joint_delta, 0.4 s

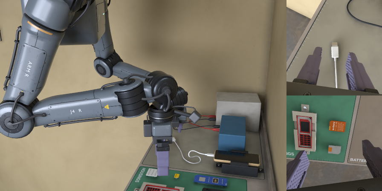R joints -31 -4 -2 135 -18 -104 -162, 247 -204 184, 1 1 -100, -2 -100 -1, 94. L joints 0 25 -35 97 -31 -103 -26, 331 265 64, 0 54 -84, 100 -2 -1, 44. Torso joints 600. Base. Camera 188 -970 623, 2 95 -31, 100 -3 -3

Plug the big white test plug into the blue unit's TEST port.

L509506484479502521514500 B500500500
